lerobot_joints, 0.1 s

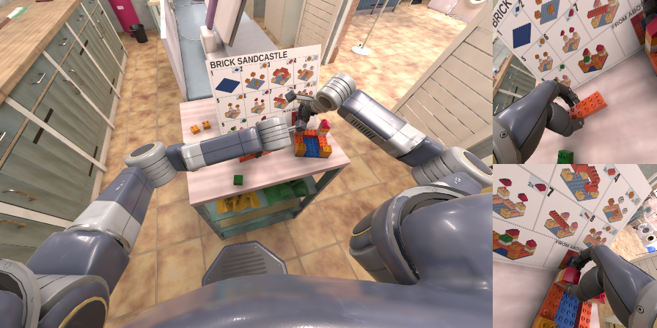R joints 62 74 -81 99 47 -76 50, 547 -309 929, 1 0 -100, 97 -26 1, 28, tips 14 24 124, 24 67 125, 6 67 125, -10 43 56, -22 42 51. L joints -11 68 -74 84 28 -107 92, 455 -103 905, 0 0 -100, -97 -23 0, 26, tips 15 -26 124, 24 -67 126, 6 -67 125, -10 -43 56, -22 -42 51. Torso joints 540. Base. Camera 101 -13 1388, 53 -9 -84, -17 -99 0
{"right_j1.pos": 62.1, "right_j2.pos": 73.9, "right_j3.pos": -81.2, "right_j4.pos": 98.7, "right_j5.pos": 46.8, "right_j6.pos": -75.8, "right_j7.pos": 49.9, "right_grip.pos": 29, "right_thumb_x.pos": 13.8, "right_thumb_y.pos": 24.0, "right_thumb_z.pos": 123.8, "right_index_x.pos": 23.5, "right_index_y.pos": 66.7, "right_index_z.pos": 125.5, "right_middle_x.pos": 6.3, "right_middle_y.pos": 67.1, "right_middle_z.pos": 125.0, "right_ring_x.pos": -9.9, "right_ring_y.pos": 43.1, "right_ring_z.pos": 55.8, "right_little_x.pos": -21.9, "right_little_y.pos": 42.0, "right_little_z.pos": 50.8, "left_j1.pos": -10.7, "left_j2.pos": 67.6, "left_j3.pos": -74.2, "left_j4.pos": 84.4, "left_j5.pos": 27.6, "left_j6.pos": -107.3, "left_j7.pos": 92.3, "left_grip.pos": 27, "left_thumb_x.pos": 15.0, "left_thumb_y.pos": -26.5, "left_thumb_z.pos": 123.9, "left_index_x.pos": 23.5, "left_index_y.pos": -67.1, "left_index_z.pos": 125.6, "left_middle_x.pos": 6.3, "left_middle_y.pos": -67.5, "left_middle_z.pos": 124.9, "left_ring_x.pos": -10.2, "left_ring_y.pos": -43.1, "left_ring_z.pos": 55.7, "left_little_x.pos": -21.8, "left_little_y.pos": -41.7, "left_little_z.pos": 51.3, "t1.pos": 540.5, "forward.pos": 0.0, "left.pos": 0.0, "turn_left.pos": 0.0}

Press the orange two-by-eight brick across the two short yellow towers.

{"right_j1.pos": 62.1, "right_j2.pos": 73.8, "right_j3.pos": -81.1, "right_j4.pos": 99.1, "right_j5.pos": 46.7, "right_j6.pos": -75.9, "right_j7.pos": 50.1, "right_grip.pos": 33, "right_thumb_x.pos": 13.8, "right_thumb_y.pos": 22.0, "right_thumb_z.pos": 123.8, "right_index_x.pos": 23.5, "right_index_y.pos": 70.7, "right_index_z.pos": 125.5, "right_middle_x.pos": 6.3, "right_middle_y.pos": 70.1, "right_middle_z.pos": 125.0, "right_ring_x.pos": -10.0, "right_ring_y.pos": 43.3, "right_ring_z.pos": 55.6, "right_little_x.pos": -21.5, "right_little_y.pos": 42.0, "right_little_z.pos": 50.8, "left_j1.pos": -10.7, "left_j2.pos": 67.6, "left_j3.pos": -74.2, "left_j4.pos": 84.7, "left_j5.pos": 27.6, "left_j6.pos": -107.5, "left_j7.pos": 92.3, "left_grip.pos": 11, "left_thumb_x.pos": 18.0, "left_thumb_y.pos": -53.2, "left_thumb_z.pos": 114.3, "left_index_x.pos": 21.6, "left_index_y.pos": -52.0, "left_index_z.pos": 121.2, "left_middle_x.pos": 6.1, "left_middle_y.pos": -55.0, "left_middle_z.pos": 120.3, "left_ring_x.pos": -10.3, "left_ring_y.pos": -43.7, "left_ring_z.pos": 55.3, "left_little_x.pos": -21.4, "left_little_y.pos": -41.7, "left_little_z.pos": 51.3, "t1.pos": 540.6, "forward.pos": 0.0, "left.pos": 0.0, "turn_left.pos": 0.0}
